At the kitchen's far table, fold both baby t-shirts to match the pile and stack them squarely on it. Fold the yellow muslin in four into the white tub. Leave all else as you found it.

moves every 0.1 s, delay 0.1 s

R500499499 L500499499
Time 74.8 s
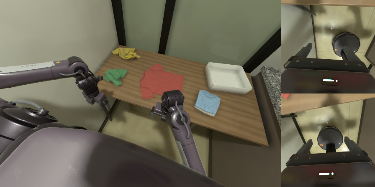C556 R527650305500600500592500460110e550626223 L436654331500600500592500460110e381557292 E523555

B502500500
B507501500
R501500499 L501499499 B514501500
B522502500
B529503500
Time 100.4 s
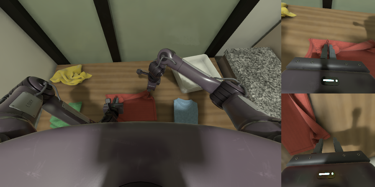C564 R512670341492600505514496599034e576594292 L457673321496557582600500504004e405589290 E500564

R500501501498491495500e488485516
R500501501498491496500e488486514
R499501501498492496500
R499501501498493497500e487490510
R500501500499495498500
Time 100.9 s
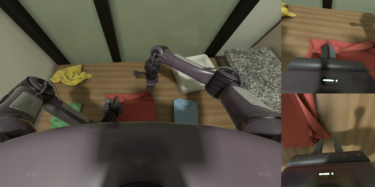C564 R511672342499600500498500600034e569588299 L457673321496557582600500504004e406589290 E500564

hold
hold
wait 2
R499499498500498500487
R498500496499495500500e496495504
R498501496498492500500e495492505
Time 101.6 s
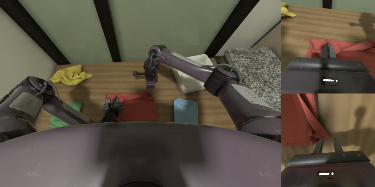C564 R511672342500600499494501600034e569586300 L457673321496557582600500504004e405589290 E500564

R499501496499491500500e495492506
R499503496499491499500e494492506
R498504496498490499500e492491506
R498505496498490500500e491491506
R499507497498490500500e491491506
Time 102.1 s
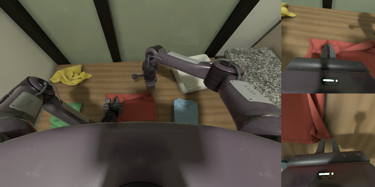C564 R509674340501600496476504597021e566582303 L457673321496557582600500504004e405589290 E500564

R501508498498491500500
R500508499499492500500
R501513498499495500500
R501516498
R501510499
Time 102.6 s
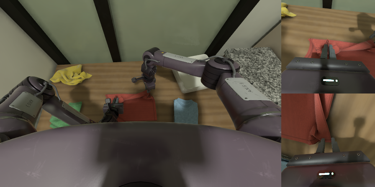C564 R510680339502600493463507593021e562582304 L457673321496557582600500504004e406589290 E500564

hold
R501500499
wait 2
R500499499
hold
R501501499
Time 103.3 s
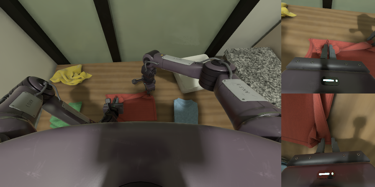C564 R509682339502600493463507593021e562582303 L457673321496557582600500504004e406589290 E500564

R501502499
R501503498
R501503498
hold
hold
hold
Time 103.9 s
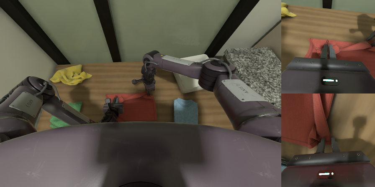C564 R509682340502600494463507593021e561583304 L457673322496557582600500504004e406589290 E500564

hold
hold
hold
hold
R501503498500500500495
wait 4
R501503499
R501503499500500500495
hold
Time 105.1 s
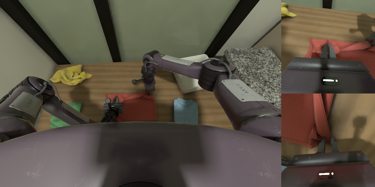C564 R509682340502600493463507593017e561583304 L457673322496557582600500504004e405589291 E500564

R501502499
hold
R501503499500500500496
hold
R501502499501500500500
hold
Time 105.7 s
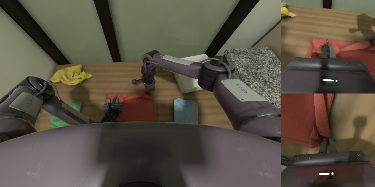C564 R509682340503600493463508593008e561583304 L457673322496557582600500504004e405589291 E500564

R501503499500500500497
hold
R501503498500500500503
hold
R501503498501500500495
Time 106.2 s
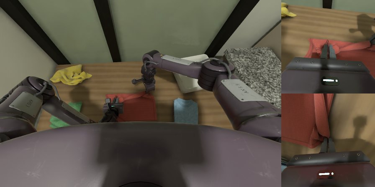C564 R509682340503600493463507593004e561583304 L457673322496557582600500504004e406589291 E500564

hold
R501503498500500500500
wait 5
R501504498
hold
hold
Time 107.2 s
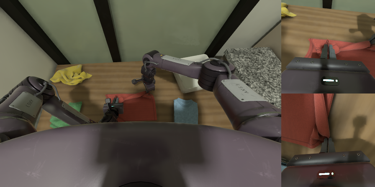C564 R509682340503600494463507593002e561583304 L457673322497557582600500504004e405589291 E500564

R503499501501502500500
R505497503502504501500
R506495505503506501500
R505492505503507501500
R506491506504507501500
R506491506504507501500
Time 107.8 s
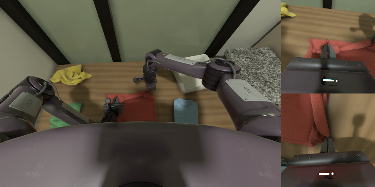C564 R511680342501600498472502596002e566582303 L457673321497557582600500504004e405589290 E500564

R506492505505508501500
R506492505505508501500
R507493504505507501500
R507494504505507501500
R506495503505507500500
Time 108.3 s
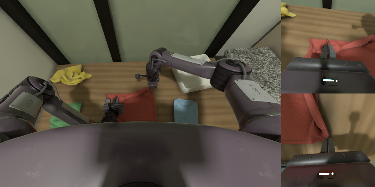C564 R514676345499600507486493599002e574581301 L457673321497557582600500504005e405589290 E500564

R506495503504507500500
R505496502504506500500
R505497501503505500500
hold
R502499500501501500500
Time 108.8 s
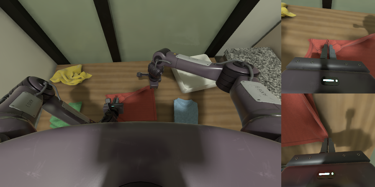C564 R516674347500599513496487599002e577581300 L458673322497557582600500504005e405589290 E500564

hold
hold
hold
hold
R502498496502500500500
R502496493505500500500
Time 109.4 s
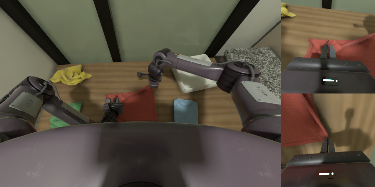C564 R517673346499599515497485599002e578581300 L458673322497557582600499504005e406589290 E500564

R503495491507500499500
R502494491507500499500
R502495490508500500500
R502496489509499500500
R502497488509499500500
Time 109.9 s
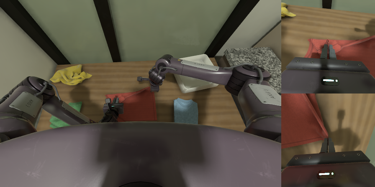C564 R517671342499596527497472596002e584582297 L458673322497557582600500504005e405589290 E500564

R501499488510500500500
R501501488510500500500
R501502488510500500500
R501504488510500500500
R501505487510500501500
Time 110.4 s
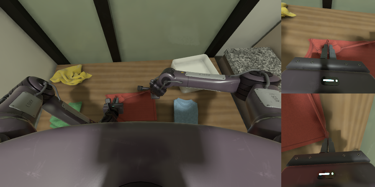C564 R517672336499589546497454589002e591583292 L457673322497557582600500504004e405589290 E500564

R500505488509500501500
R500506489509500500500
R500508490508500500500
R500509490507500501500
R500509492507500501500
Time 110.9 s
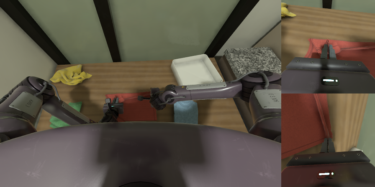C564 R517676330498580560498440580002e592581293 L457673322497557582600500504004e405589290 E500564

R501509493506500500500
R501505495504500500500
hold
hold
hold
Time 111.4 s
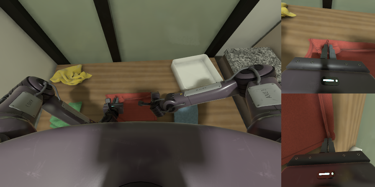C564 R518679328498576564498436576002e588580296 L457673322497557582600500504004e405589290 E500564

R500500498 L500501496500501500500e496502495
R500500498501500500500 L500503494e495505492
R500501497502500500500 L500505493500501500500e496506492
R500501496502500500500 L500505493e496506493
R499501497502500500500 L500504493500501500500e496506492
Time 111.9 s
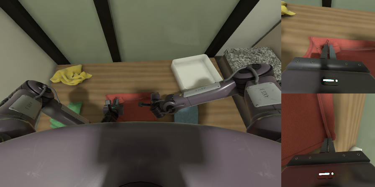C564 R518679327498576565498434576002e587579296 L457675320498558582600500503004e404591288 E500564

R500501497 L500503495e496505493
R500500498501500500500 L500502496e498503496
hold
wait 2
R501500499500500500516 L500500499500500501530
hold
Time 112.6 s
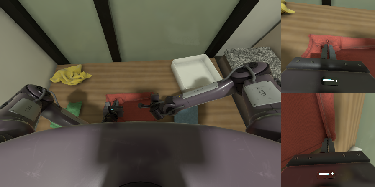C564 R517679327498574567498433574002e586579298 L457676318498557582600500502004e403593285 E500564

hold
R500499499
hold
hold
hold
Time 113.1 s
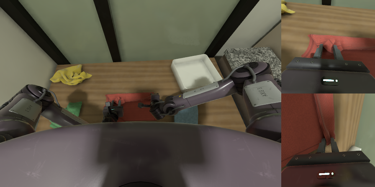C564 R517679327498574567498433574017e586579298 L457676318498558582600501502034e403593285 E500564

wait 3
R500497489498499500500 L501491488496500499500e488497492
R500493479496499500500 L501484478493501499500e477495484
R500490475494500500500 L500482475491503500500e473490483
R500488475492500500500 L501482477490505501500e471485483
R500486476490500500500 L501481478488507502500e467480478
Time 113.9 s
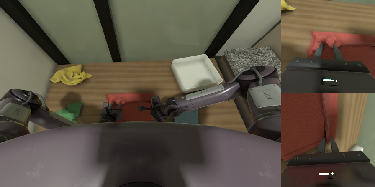C564 R517676319498579561497439579018e590580295 L457670310500567575600500499034e395591280 E500564

R500484476489500500500 L501482478487508502500e464476473
R501484476489500499500e513530463 L501483479488508501500e465473470
R501483478489500499500e500533467 L500483481488508501500e469472468
R501486484491500500500 L500487485491506501500e477478472
R500491490494500500500 L500493490494504501500
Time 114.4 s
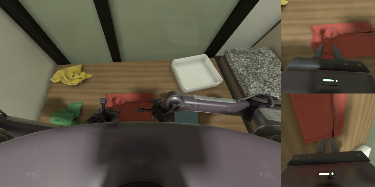C564 R518667306498590543497457590018e598596275 L457660300508582556599502484034e375577263 E500564

R500493494496501499500 L500496493495504501500
R493492494496500502500e487504510 L501496494495503500500
R488492492496498503500e489476541 L501496493495503500500
R501494493496499499500e488454557 L499496493496503501500
R513494494495501496500e490455547 L499496492495504501500
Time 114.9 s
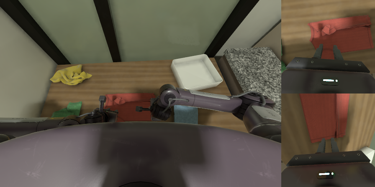C564 R515663302496593535496464593018e592591286 L457658297510587548598501478034e372571258 E500564

R511490493493502497500e493471527 L499495491493505501500
R505488490492501499500e495482515 L498494491492505502500
R502486490492500500500e496481513 L497495492492505502500
R502486492492500499500e497479514 L497497494492505502500e504506508
R501490495495500499500e498484510 L497499496494504501500
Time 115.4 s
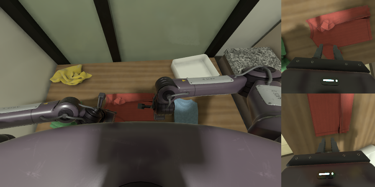C564 R518657298499598522497478597018e589577297 L456655294512593535595500469034e372571259 E500564

L498500497497502501500
hold
hold
L501500499
R501500499
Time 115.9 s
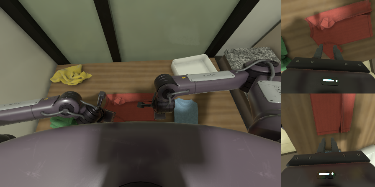C564 R518656298500598521497479598018e589576298 L456655293511594532595500468034e372571260 E500564

hold
R502500499 L501501500
hold
hold
hold
L501500503499504501500
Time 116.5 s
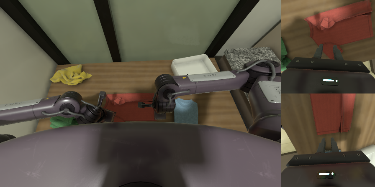C564 R519656297500598521497479598018e589576297 L456656293511594532595500468034e373572260 E500564

L501500507498507502500
L501500510498509502500
L501501511498510502500
L501501511498511502500
L501501512498512503500
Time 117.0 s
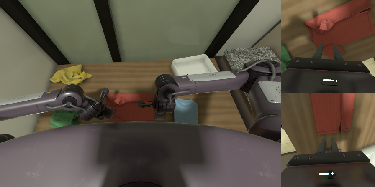C564 R519656297500598521497479598018e589576297 L456656298513595527588501453034e374572264 E500564

L502502513498513503500
L502504513497513503500
L502504513497514503500
L503504513497514503500
L503505514498514503500
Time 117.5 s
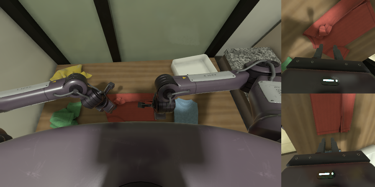C564 R519656297500598521497479598018e589576297 L457658306514597519573503432034e378574271 E500564

L502506513498515504500
L502507513497516504500
L503507513497515503500
L503507512497515503500
L503507512497515504500
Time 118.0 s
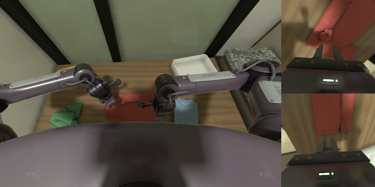C564 R519656297500598521497479598018e589576297 L458662314512599510551502414034e385576279 E500564

L502508512497515504500
L502508512497515503500e515500517
L502508511498514503500
L503508511499513504500
L503510510499512504500
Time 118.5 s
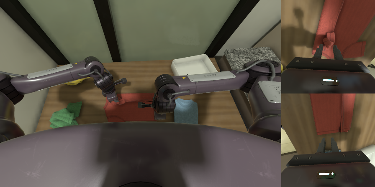C564 R519656297500598521497479598018e589576297 L459666320507600502527500404034e391577286 E500564

L503510510500512504500
L502512507500511504500
L502514504500510503500
L501518502500506501500
L500521499
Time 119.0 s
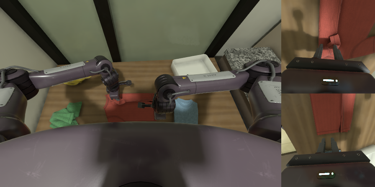C564 R519656297500598521497479598018e589576297 L460674325500600500504500400034e399580292 E500564

L500513499
L500504499
hold
hold
hold
hold
